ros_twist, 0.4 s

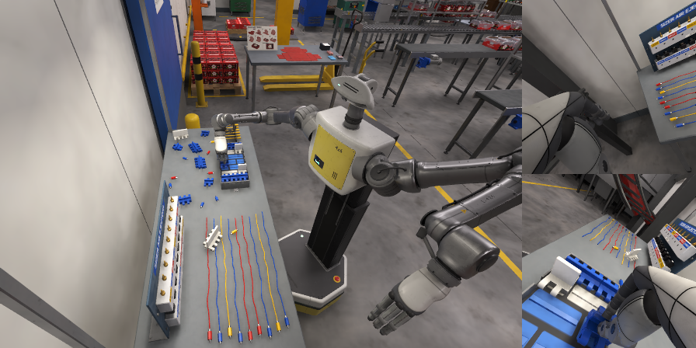R 396 -509 99, 0 3 -100, 41 91 2, 0, tips 17 40 134, 18 58 135, 7 48 68, -11 46 61. L 405 538 404, 0 0 -100, -100 0 0, 104, tips 9 10 133, 25 -112 135, 6 -113 135, -11 -113 131. Base. Camera 844 563 1066, -41 -61 -68, -86 51 5

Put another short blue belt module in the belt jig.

right_twist: {linear: {x: -0.001, y: 0.000, z: -0.021}, angular: {x: 0.00, y: 0.00, z: 0.00}}
right_gripper: {position: 0.000}
right_thumb: {thumb_x: 0.000, thumb_y: 0.000, thumb_z: 0.000}
right_index: {index_x: 0.000, index_y: 0.000, index_z: 0.000}
right_middle: {middle_x: 0.000, middle_y: 0.000, middle_z: 0.000}
right_ring: {ring_x: 0.000, ring_y: 0.000, ring_z: 0.000}
left_twist: {linear: {x: 0.000, y: 0.000, z: 0.000}, angular: {x: 0.00, y: 0.00, z: 0.00}}
left_gripper: {position: 0.104}
left_thumb: {thumb_x: 0.000, thumb_y: 0.000, thumb_z: 0.000}
left_index: {index_x: 0.000, index_y: 0.000, index_z: 0.000}
left_middle: {middle_x: 0.000, middle_y: 0.000, middle_z: 0.000}
left_ring: {ring_x: 0.000, ring_y: 0.000, ring_z: 0.000}
cmd_vel: {linear: {x: 0.000, y: 0.000}, angular: {z: 0.000}}
